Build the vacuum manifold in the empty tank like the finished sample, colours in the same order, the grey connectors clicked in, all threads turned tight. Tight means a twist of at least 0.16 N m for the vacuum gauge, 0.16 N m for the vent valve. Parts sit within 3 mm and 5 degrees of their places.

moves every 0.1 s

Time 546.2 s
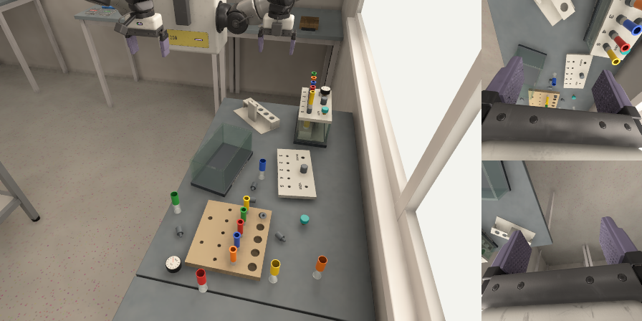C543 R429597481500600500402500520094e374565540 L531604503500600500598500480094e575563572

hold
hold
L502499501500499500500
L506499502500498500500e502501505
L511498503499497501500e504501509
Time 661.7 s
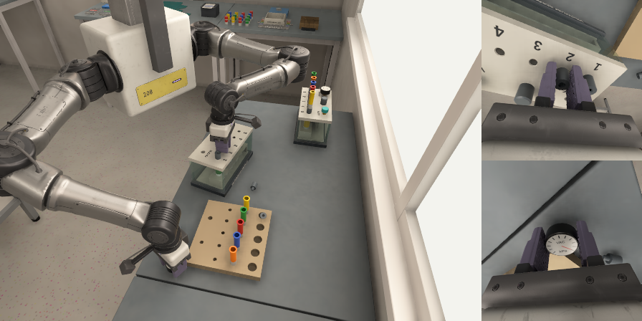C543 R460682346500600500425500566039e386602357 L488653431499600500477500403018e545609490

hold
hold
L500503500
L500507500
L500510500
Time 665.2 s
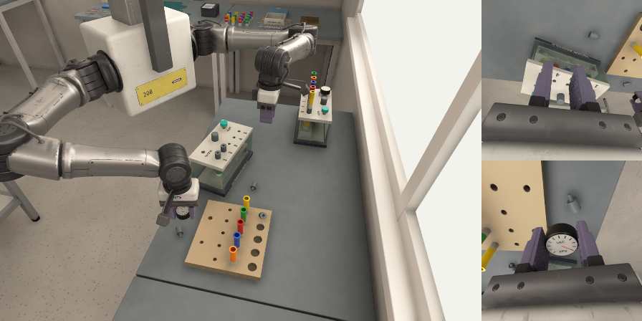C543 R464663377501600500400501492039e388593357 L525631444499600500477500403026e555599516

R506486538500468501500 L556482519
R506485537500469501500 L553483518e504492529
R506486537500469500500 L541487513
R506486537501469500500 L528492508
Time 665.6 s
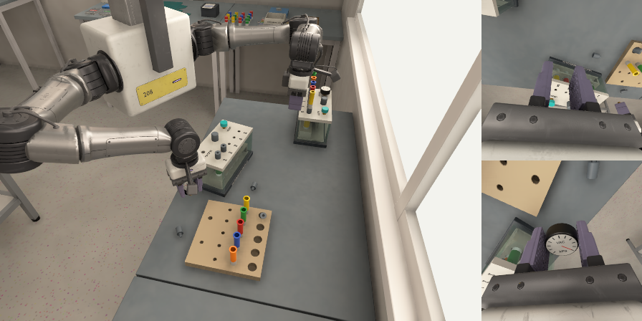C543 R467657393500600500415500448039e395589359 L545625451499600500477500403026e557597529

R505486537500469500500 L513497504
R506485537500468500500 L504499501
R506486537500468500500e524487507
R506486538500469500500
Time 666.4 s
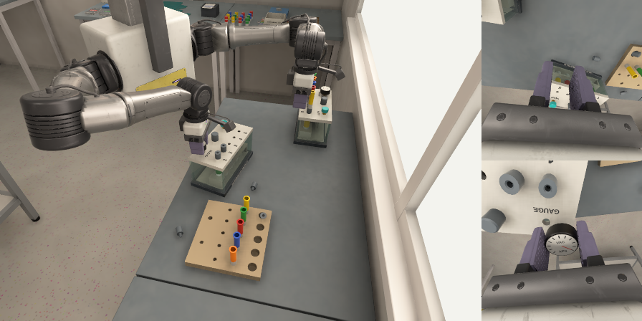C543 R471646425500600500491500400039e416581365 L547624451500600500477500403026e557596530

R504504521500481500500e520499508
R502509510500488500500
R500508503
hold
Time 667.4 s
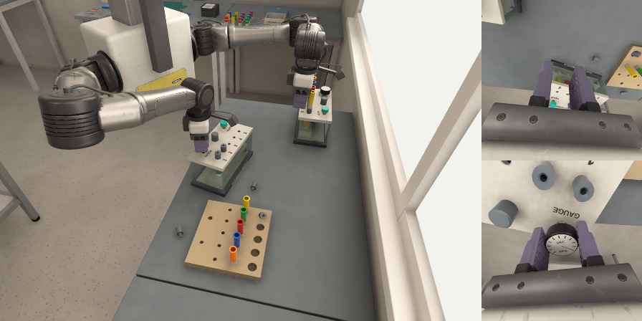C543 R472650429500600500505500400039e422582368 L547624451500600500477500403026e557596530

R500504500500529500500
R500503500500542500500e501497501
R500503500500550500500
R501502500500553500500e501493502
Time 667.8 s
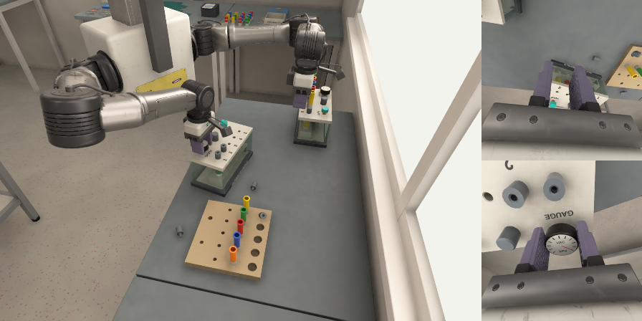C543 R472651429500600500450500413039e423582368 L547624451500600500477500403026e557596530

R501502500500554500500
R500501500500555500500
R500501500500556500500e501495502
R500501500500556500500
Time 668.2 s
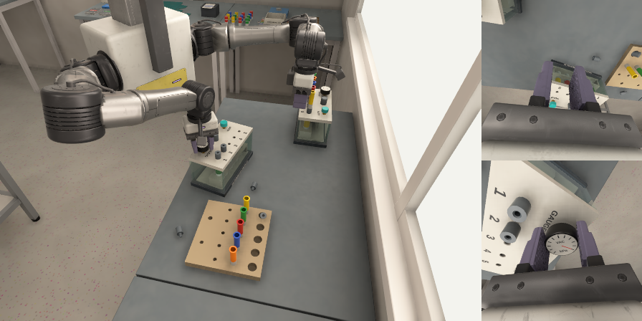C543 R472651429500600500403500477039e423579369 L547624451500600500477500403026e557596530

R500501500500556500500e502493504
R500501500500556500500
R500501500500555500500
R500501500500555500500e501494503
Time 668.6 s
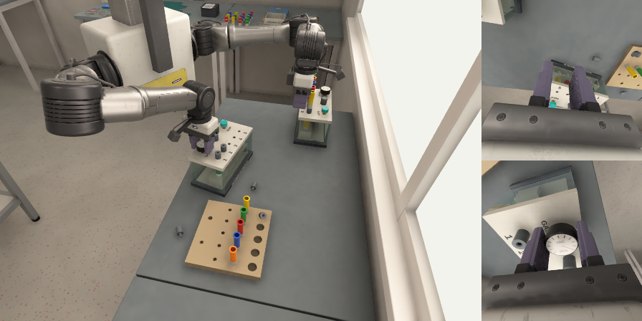C543 R472652429500600500417500556039e424577370 L547625451500600500477500403026e557597530

R500501500500556500500
R500501500500556500500
R500501500500555500500e501492504
R500501500500555500500
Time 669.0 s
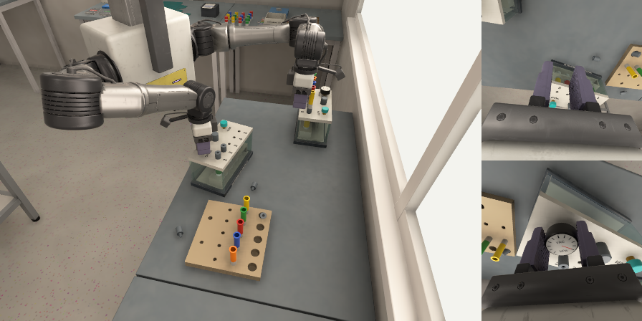C543 R472652429500600500484500599039e424574371 L547624451500600500477500403026e557597530

R500501500500556500500
R500501500500556500500e501492504
R500501500500556500500
R500501500500555500500
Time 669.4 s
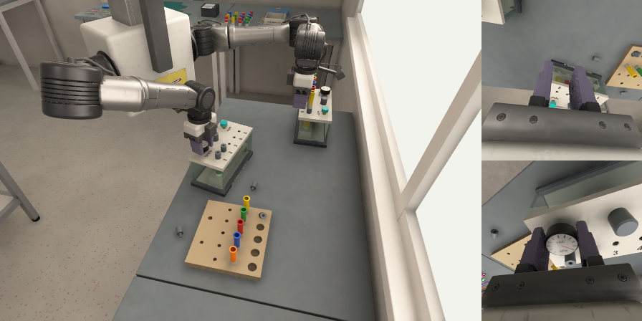C543 R472652429500600500562500578039e424570373 L547624451500600500477500403026e557597530

R500501500500555500500e502490505
R500501500500556500500
R500501500500556500500
R500501500500556500500e501490506
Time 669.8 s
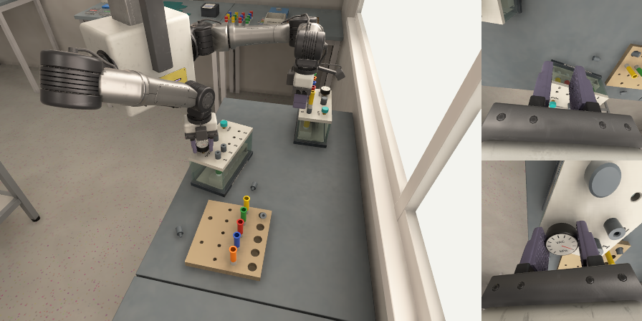C543 R472652429500600500600500508039e425566375 L547624451500600500477500403026e557596530

R500501500500552500500
R500501500500532500500
R500501500500512500500
hold
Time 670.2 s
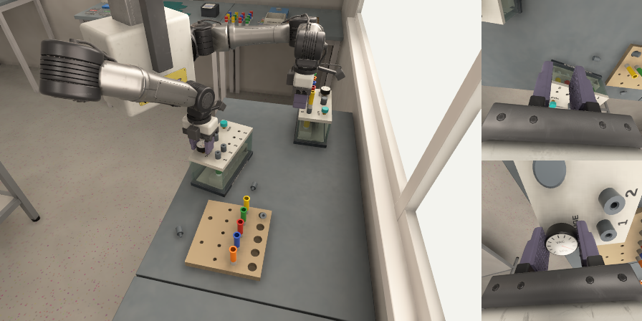C543 R472652429500600500591500459039e425563377 L547624451500600500477500403026e557596530

hold
R500500500500500500500
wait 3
R500500500500500500509
hold
hold
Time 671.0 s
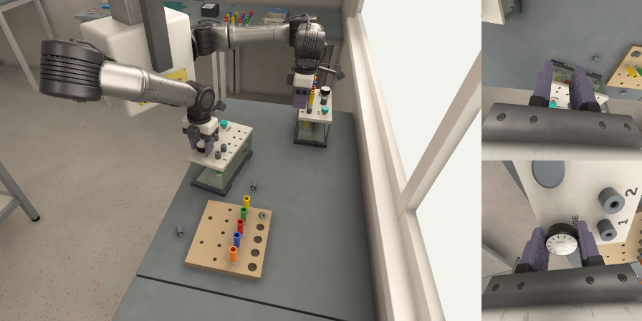C543 R472652429500600500591500459043e425563377 L547624451500600500477500403026e557596530

hold
R500500500500498500500
R500501500500479500500
R500501500500456500500
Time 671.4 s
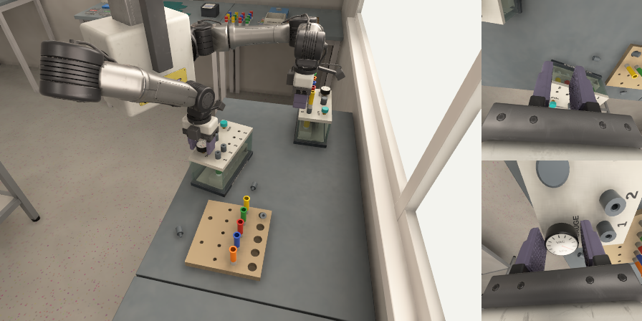C543 R472652429500600500595500470048e425564376 L547624451500600500477500403026e557596530

R500501500500444500500e500510495
R500500500499442500500
R501500500500441500500
R500500500500441500500e498510494
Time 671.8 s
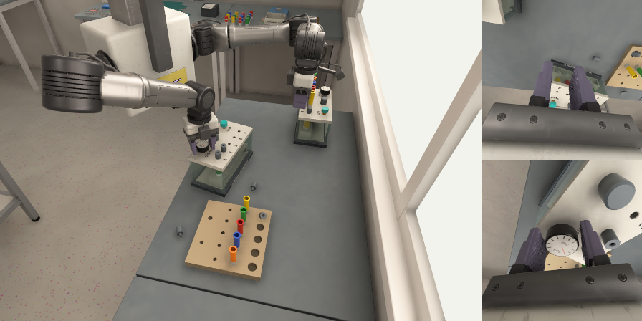C543 R472652429500600500586500552048e425569374 L547624451500600500477500403026e557596530

R500500500500441500500
R500500500500441500500
R500500500500441500500e499508496
R500500500500441500500
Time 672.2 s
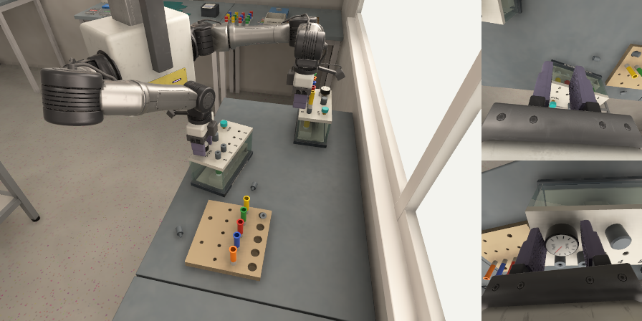C543 R472652429500600500515500599048e424573372 L547624451500600500477500403026e557596530

R500500500500440500500e499507497
R500501500500441500500
R500500500500441500500e499507497
R500500500500441500500
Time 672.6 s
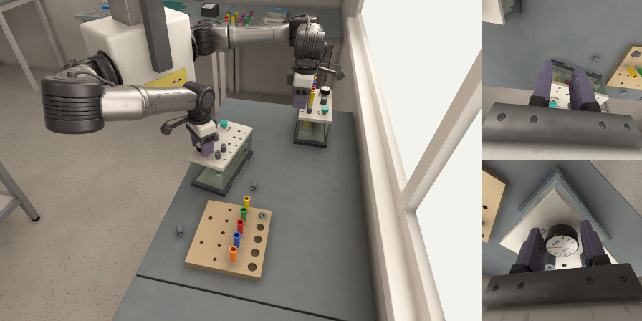C543 R472652429500600500434500575048e424576370 L547624451500600500477500403026e557596530

R500500500500441500500e499506497
R500501500500441500500
R500500500500441500500e499505498
R500500500500441500500
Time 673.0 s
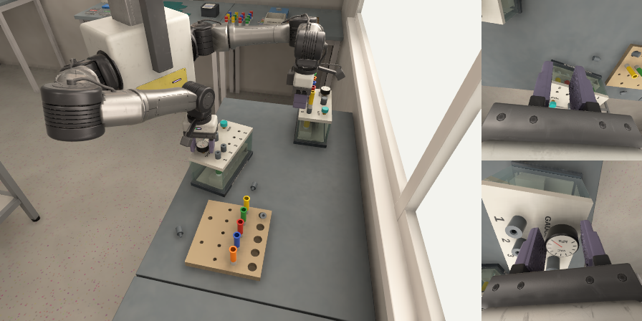C543 R472652429500600500400500497048e423579369 L547625451500600500477500403026e557597530

R500500500500441500500
R500500500500441500500e500506498
R500500500500441500500
R500500500500441500489e500504499
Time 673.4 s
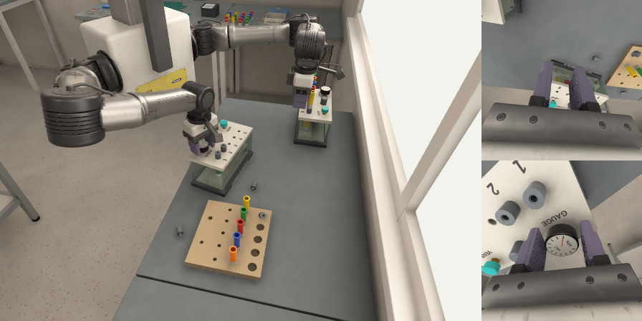C543 R472652429500600500439500421048e423582368 L547624451500600500477500403026e557596530

R500500500500440500500
R500500500499442500500
R500500500499461500500
hold
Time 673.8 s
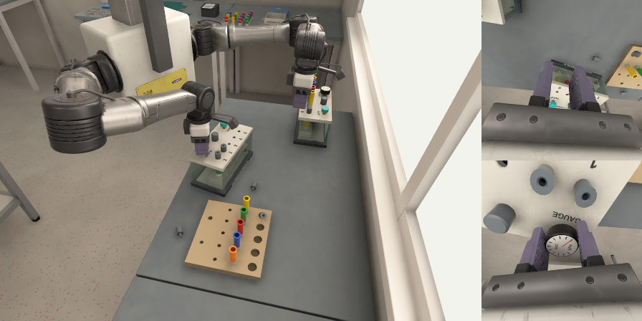C543 R472652429500600500511500401039e423584367 L547624451500600500477500403026e557596530

R500500500500516500500e501495502
R500500500500542500497
R500500500500556500500e501494502
R500500500500559500500
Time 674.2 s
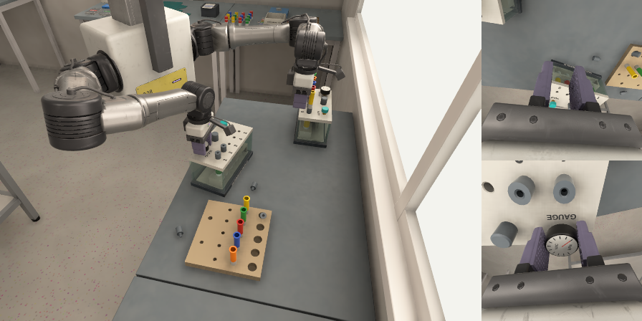C543 R472652429500600500463500407039e423583368 L547624451500600500477500403026e557596530

R500500500500559500500e501493503
R500500500500558500500
R500500500500558500500e500494502
R500500500500559500500
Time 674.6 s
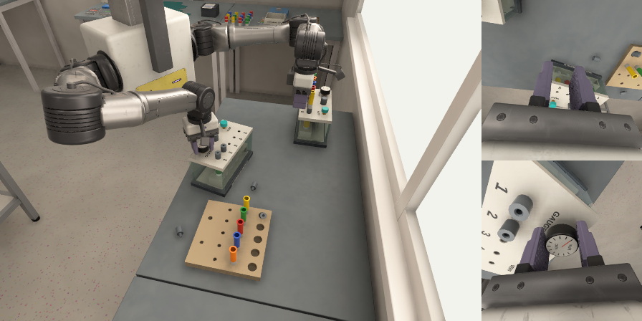C543 R472652429500600500405500468039e423580369 L547624451500600500477500403026e557597530

R500500500500559500500e501492503
R500500500500559500500
R500500500500558500500
R500500500500559499500e500493503
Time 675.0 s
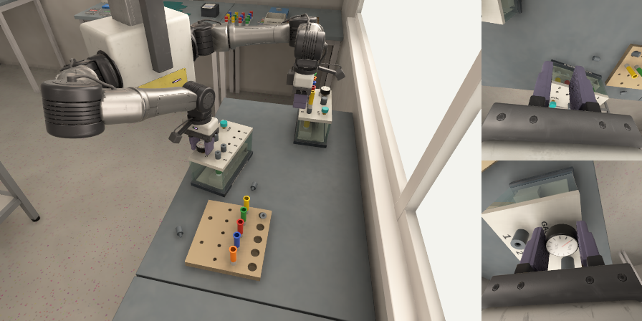C543 R472652429500600500415500552039e424578370 L547624451500600500477500403026e557596530

R500500500500559499500
R500500500500559500500e501493503
R500500500500558500500
R500500500500558500500e502491505
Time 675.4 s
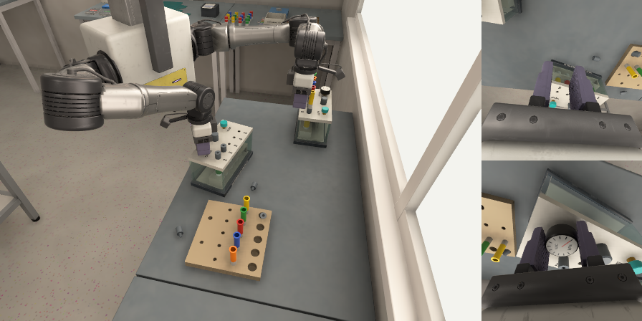C543 R472652429500600500485500599039e424575371 L547624451500600500477500403026e557596530

R500500500500558500500
R500500500500559500500
R500500500500559500500e502490506
R500500500500559500500
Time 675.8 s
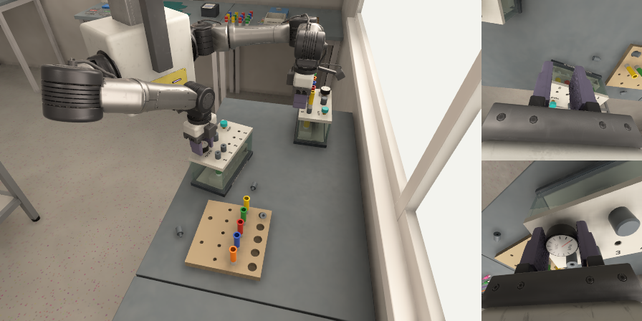C543 R472652429500600500566500576039e424571373 L547624451500600500477500403026e557596530

R500500500500559500500
R500500500500559500509e502490506
R500500500500559500500
R500500500500557500500
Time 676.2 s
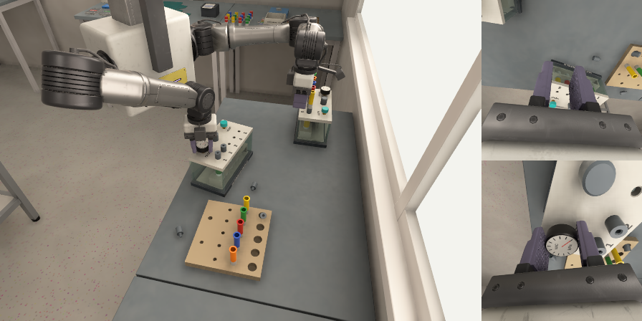C543 R472652429500600500600500498039e425566375 L547624451500600500477500403026e557596530

R500500500500539500500
hold
R500500500500483500500e500501500
R501500500500457500500
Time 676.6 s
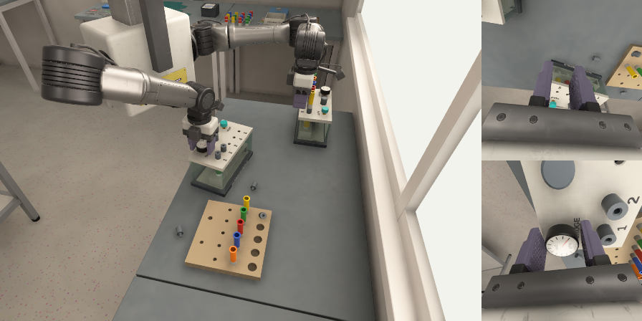C543 R472652429500600500597500474048e425565376 L547625451500600500477500403026e557596530

R500500500500444500500
R500500500500441500500e499511494
R500500500500440500500
R500500500500440500500e499507496
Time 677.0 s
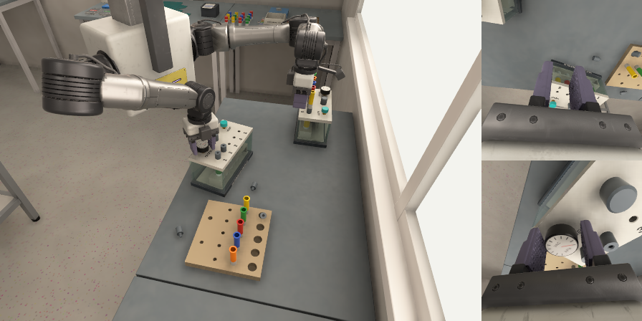C543 R472652429500600500583500556048e425570373 L547624451500600500477500403026e557596530

R500501500500441500500
R500500500500441500500
R500500500500440500500e499509496
R500500500500440500500
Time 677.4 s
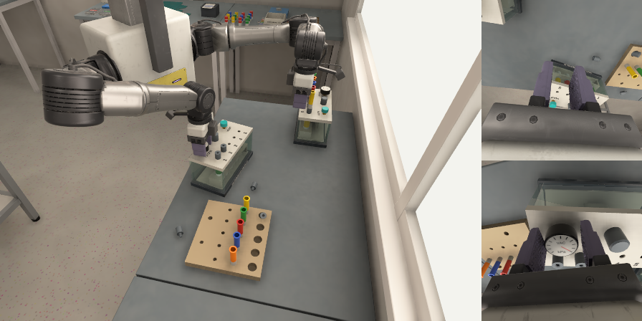C543 R472652429500600500509500600048e424574371 L547624451500600500477500403026e557596530

R500500500500441500500e499507497
R500500500500441500500
R500500500500440500500e499506497
R500500500500440500500
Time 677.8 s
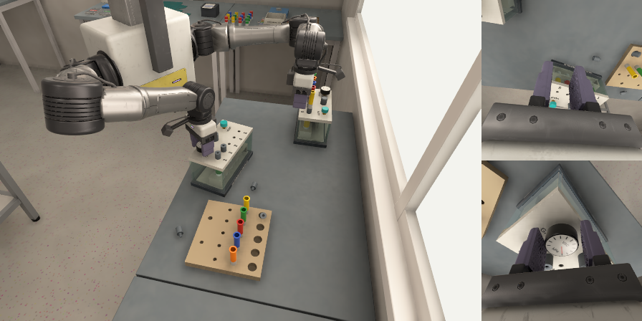C543 R472652429500600500429500570048e424577370 L547624451500600500477500403026e557596530

R500500500500441500500
R500500500500441500500e499505498
R500500500500441500500
R500500500500440500500
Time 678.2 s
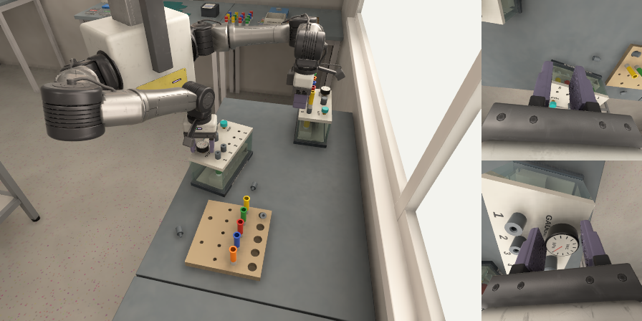C543 R472652429500600500400500490048e424579369 L547625451500600500477500403026e557596530

R500501500500440500500e500506498
R500500500500441500500
R500500500500441500500
R500500500500440500489e500505499
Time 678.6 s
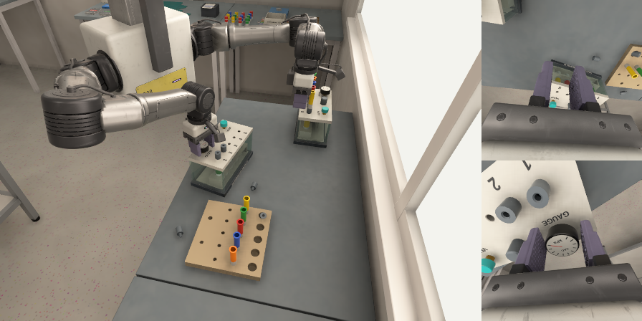C543 R472652429500600500444501417048e423583368 L547624451500600500477500403026e557596530

R500500500499440500500
R500500500499442500500
R500500500500461500500
R500500500500484500500
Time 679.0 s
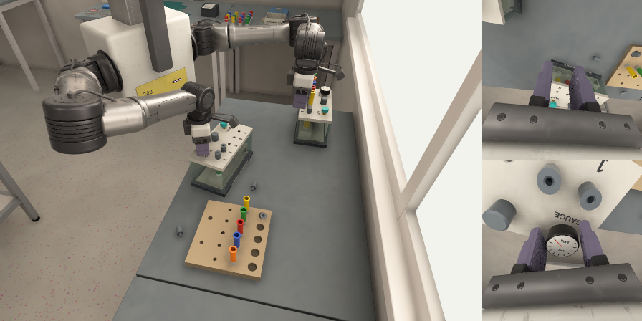C543 R472652429500600500518500402041e423585367 L547624451500600500477500403026e557596530

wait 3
R500500500500500500497
hold
hold
R500500500500525500500e501495502
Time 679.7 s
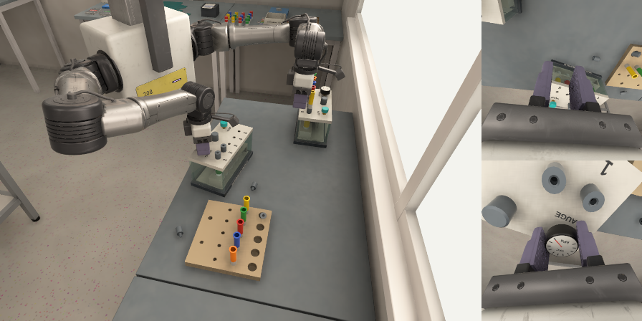C543 R472652429500600500517500401039e423585367 L547624451500600500477500403026e557596530

R500500500500549500500
R500500500500558500500e500492502
R500500500500559500500
R500500500500560500500
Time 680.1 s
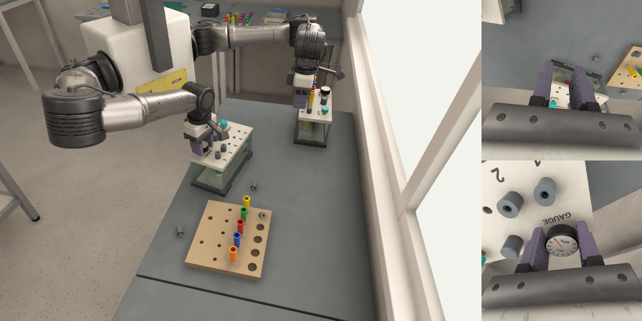C543 R472652429500600500437500423039e423582368 L547625451500600500477500403026e557597530

R500500500501560500500e500494502
R500500500501559500500
R500500500500559500500
R500500500500559500500e501494503
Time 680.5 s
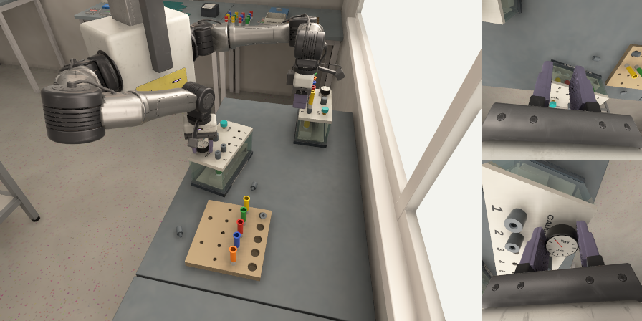C543 R472652429500600500400500499039e423580369 L547624451500600500477500403026e557596530

R500500500500559500500
R500500500500560500500e501492503
R501500500500560500500
R501500500500559500500
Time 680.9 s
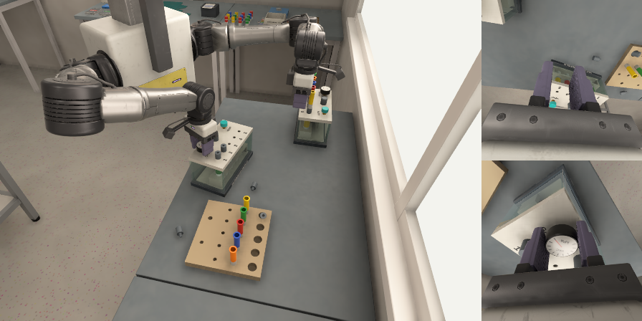C543 R472652429500600500436500577039e424577370 L547624451500600500477500403026e557596530

R500500500500559500500e500492503
R500500500500560500500
R500500500500560500500
R500500500500559500500e501491504
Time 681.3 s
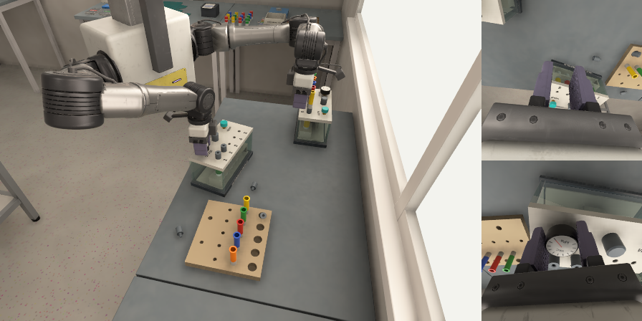C543 R472652429500600500518500598039e424574371 L547624451500600500477500403026e557596530

R500500500500559500500
R500500500500559500500
R500500500500559500500e501491505
R500500500500560500500
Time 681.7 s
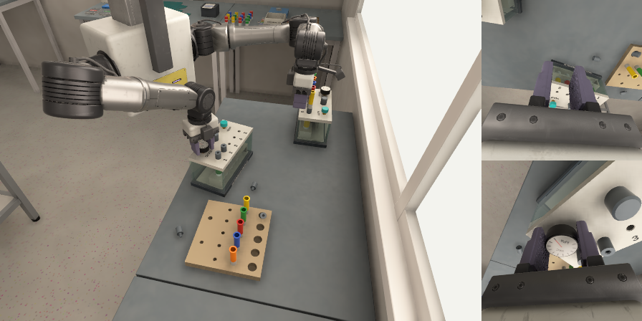C543 R472653429500600500587500549039e425570373 L547625451500600500477500403026e557597530

R500500500500560500509
R500500500500559500500e502489506
R500500500500555500500
R500500500500535500500
